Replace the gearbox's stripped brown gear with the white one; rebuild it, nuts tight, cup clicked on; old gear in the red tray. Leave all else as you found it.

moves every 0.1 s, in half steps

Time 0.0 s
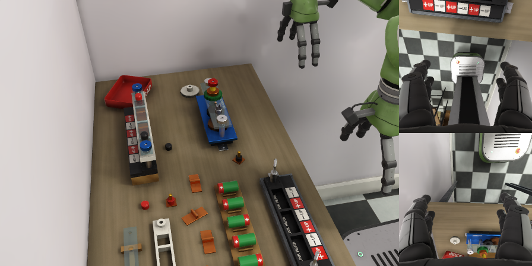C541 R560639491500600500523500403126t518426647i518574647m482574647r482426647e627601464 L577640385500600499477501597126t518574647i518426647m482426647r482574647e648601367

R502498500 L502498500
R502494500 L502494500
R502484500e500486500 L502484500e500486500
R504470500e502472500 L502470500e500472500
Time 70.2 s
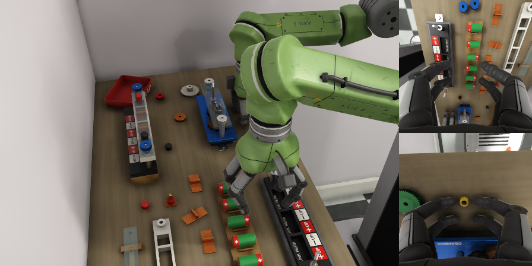C541 R524673461500600500517500402027t519478630i518521631m482521630r482479631e600602465 L521635360500600500402500482056t518536647i518464647m482464647r482536647e596589366

hold
Rm500501500r500499500
hold
R502496500r500499500
R502486500
R502472500
R500460502
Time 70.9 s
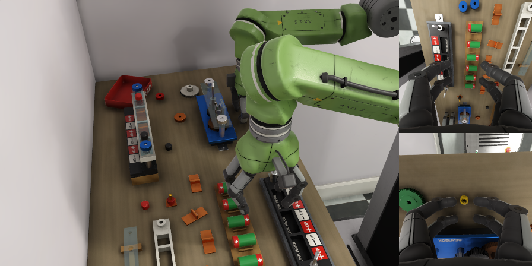C541 R524671461500600500517500402027t519478630i518521631m482522630r482478631e600601465 L521636360500600500402500482056t518536647i518464647m482464647r482536647e596589366

R498446500500514500500
R494436501500538500500
R481426494500566500500
R466424485500588500500
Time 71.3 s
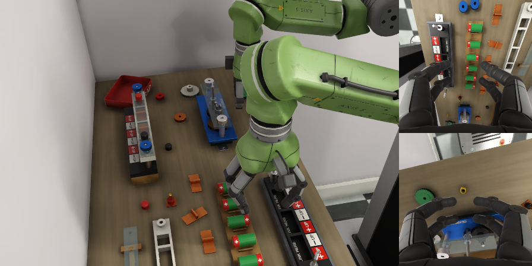C541 R522658460500600500493500400027t519478630i518521631m482522630r482478631e599601465 L521635360500600500402500482056t518536647i518464647m482464647r482536647e596589366

R453428474500600498500
R444440465500602498500
R442458459500602498500
R446474457500604500500
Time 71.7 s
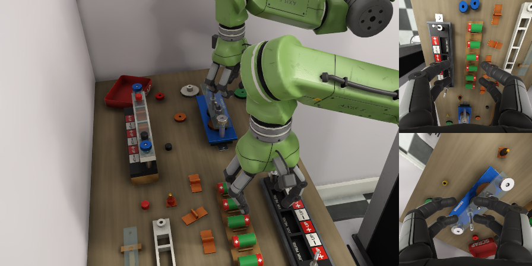C541 R511646454500600500429500430027t519478630i518521631m482522630r482478631e586601464 L521635360500600500402500482056t518536647i518464647m482464647r482536647e596589366

R458490462500596500500
R475508472500582500500
R488522485500556500500
R495532494498526500500
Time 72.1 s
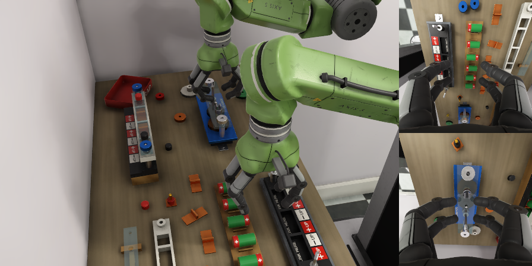C541 R504647448500600501402501480027t519478630i518521631m482522630r482478631e578601462 L521636360500600500402500482056t518536647i518464647m482464647r482536647e596589366

R500536500498508502500
R502536502
R502524500
R502510500500498500500
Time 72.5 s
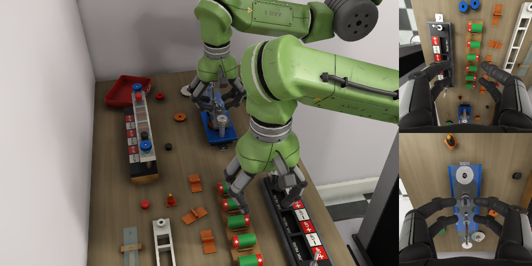C541 R504654448500600500401500483027t519478630i518521631m482522630r482478631e579602462 L521635360500600500402500482056t518536647i518464647m482464647r482536647e596589366

hold
hold
hold
Rt500505500i500495500m500495500r500505500
hold
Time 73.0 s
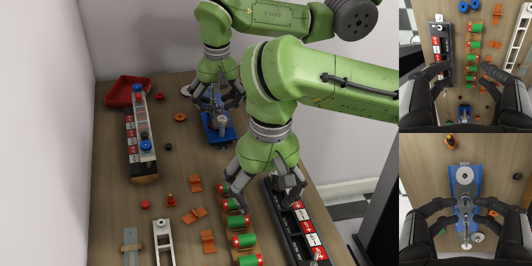C541 R504654448500600500402500483023t519481630i518519631m482520630r482480631e579602462 L521635360500600500402500482056t518536647i518464647m482464647r482536647e596589366

R502500500i500495500m500495500r500505500
Rt500503500i500495500m500495500r500505500
Ri500495500m500495500r500505500
Rt500503500i500500499m500495500r500505500
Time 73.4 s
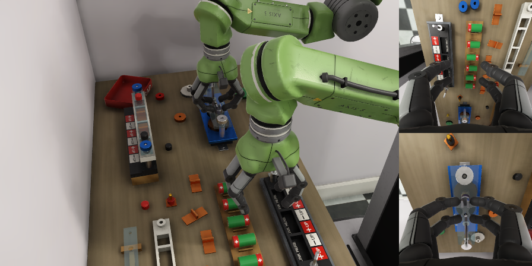C541 R504654448500600500402500483015t519484630i518515631m482514630r482486631e579602462 L521636360500600500402500482056t518536647i518464647m482464647r482536647e596589366

Rt500498500i500501499m500495500r500505500
Rm500495500r500505500
Rm500495500r500505500
Rm500495500r500505500
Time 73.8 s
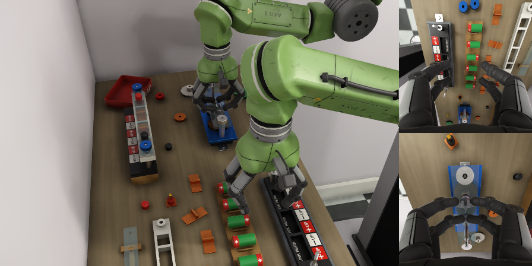C541 R504654448500600500402500483019t519482630i518517631m482508631r482492631e579602462 L521635360500600500402500482056t518536647i518464647m482464647r482536647e596589366

Rm500495500r500505500
Rt500513493i500483490m500485489r500515489
Rt500523484i500469476m500472473r500528473
Rt500528478i500463464m500466460r500534459
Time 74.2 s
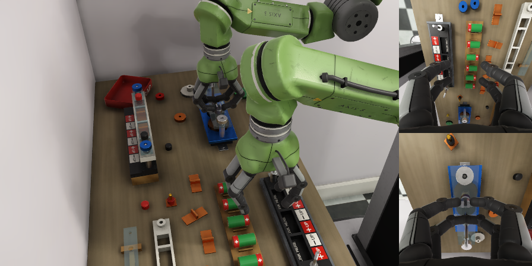C541 R504654447500600500402500483012t518487629i518515629m482505629r482495629e579602462 L521635360500600500402500482056t518536647i518464647m482464647r482536647e596589366

Rt500526479m500467463r500533462
Rt501528478i500460462m500464462r500536462
R500498502t501528477i500460461
R502494502i500460460r500536461
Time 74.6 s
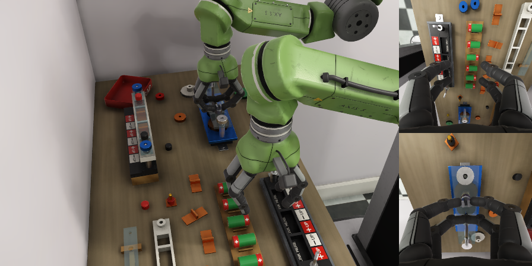C541 R504654447500600500402500483011t518488630i518515631m482505630r482495630e579602462 L521635360500600500402500482056t518536647i518464647m482464647r482536647e596589366

R500490502t501527475m500465460
R500486502i500460457r500536459
R500480502
R500476500
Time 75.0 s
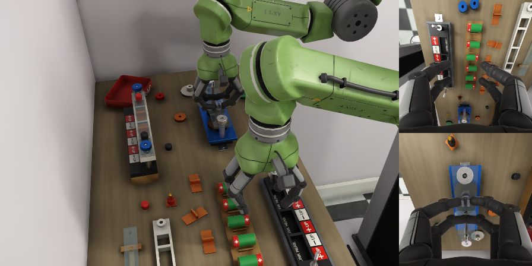C541 R504652448500600500402500483011t518488631i518515632m482505630r482495630e579602462 L521635360500600500402500482056t518536647i518464647m482464647r482536647e596589366

R502478500
R502486500
R502490500
hold
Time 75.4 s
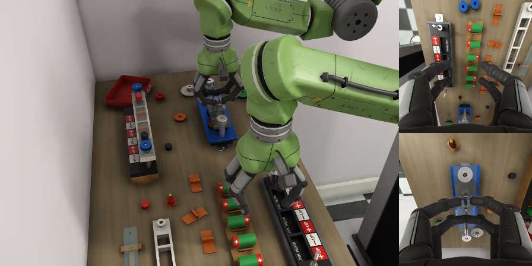C541 R504649448500600500402500483011t518488631i518515632m482505630r482495630e579602462 L521636360500600500402500482056t518536647i518464647m482464647r482536647e596589366

hold
R502500502
hold
R502486500t501525477i499462462m500467465r500534465
R502460500t501522481i499465468m500469471r500531471
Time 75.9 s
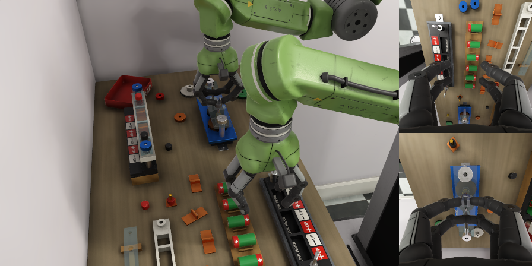C541 R504648448500600500402500483011t518488631i518515632m482505630r482495630e578601462 L521635360500600500402500482056t518536647i518464647m482464647r482536647e596589366

R501442510t501519484i499469473m500473476r500528476
R503438526t502516488i499473479m500477482r500524482
R505456556t502512491i499478484m500482487r500519487
R509482592t501511492i498480486m500484489r500517489
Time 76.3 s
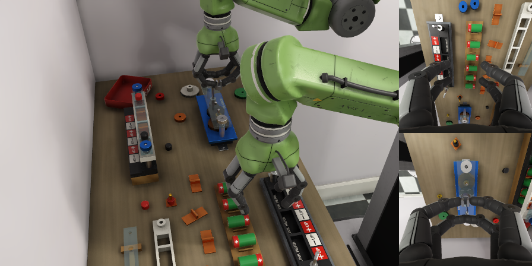C541 R505637453500600500402500483011t519488631i518514632m482505630r482495630e577599463 L521636360500600500402500482056t518536647i518464647m482464647r482536647e596589366

R509512616t499510493i498481487m500485490r500516490
R510536624i498483488m500486490r500515490
R508554622i498484489m500486491r500514490
R509568616t501510494i498484490r500514491
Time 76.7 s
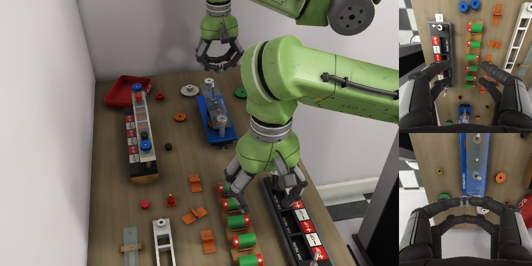C541 R506643477500600499402500483011t518486631i518514631m482505630r482495630e580600466 L521635360500600500402500482056t518536647i518464647m482464647r482536647e596589366

R508580606i498485490m500487492r500513491
R509594594i498485490
R507596574i498485491
R504588546t499510494i498486491m500488492r500513492
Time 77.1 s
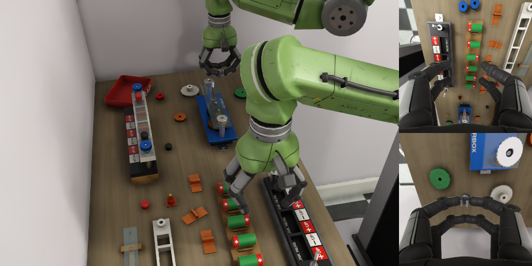C541 R508661496501600499402501482011t519486631i518514631m482505630r482495631e579602468 L521635360500600500402500482056t518536647i518464647m482464647r482536647e596589366

R502570522i498486491
R501550506i498486491
R502528500i498486491
Ri498486491
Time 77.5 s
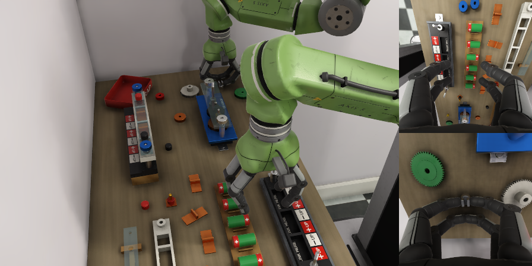C541 R508672500500600500402500482012t518487630i518515631m482505630r482495631e578602469 L521635360500600500402500482056t518536647i518464647m482464647r482536647e596589366

R504508498t500508496i498485491
Ri498485491
Ri498485491
R500500502i498485492
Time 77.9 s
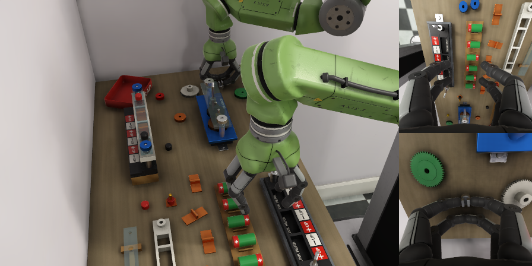C541 R508672500500600500402500483012t518487630i518515631m482505630r482495631e578602469 L521636360500600500402500482056t518536647i518464647m482464647r482536647e596589366

Ri498485492
Ri498485491
Ri498485491
R502498500i498485491
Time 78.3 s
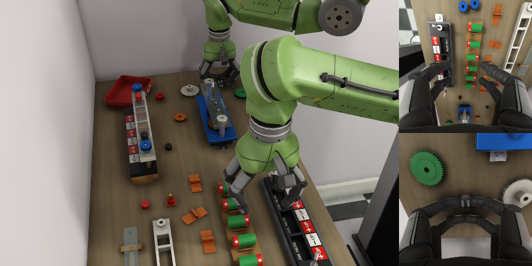C541 R507672500500600500402500482012t518487630i518515631m482505630r482495631e578602469 L521635360500600500402500482056t518536647i518464647m482464647r482536647e596589366

Ri498485491
Rr500512492
Rm500489492r500511492
hold
Rt500504498i500492496m500496496r500505496
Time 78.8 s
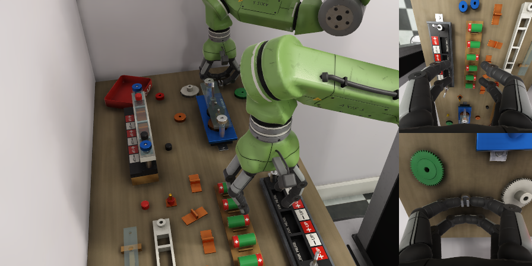C541 R507671500500600500402500483012t518487630i518515631m482505630r482495630e578602469 L521635360500600500402500482056t518536647i518464647m482464647r482536647e596589366

Rt500500499i500499500m500502500r500498500
Rt500499500i500501500m500504501r500496501
R502500500t500498500i500502500m500504501r500496501
Rt500497500i500503500m500504500r500496500
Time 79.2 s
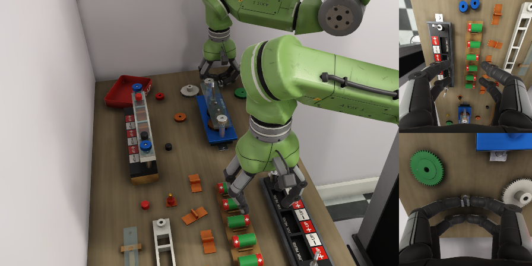C541 R507672500500600500402500483014t518485630i518515631m482509631r482491631e578602469 L521635360500600500402500482056t518536647i518464647m482464647r482536647e596589366

Rt500496500i500504500r500497500
Rt500492500i500508500m500512500r500488500
Rt500494500m500512500r500487500
Rt500497501i500504500r500490500
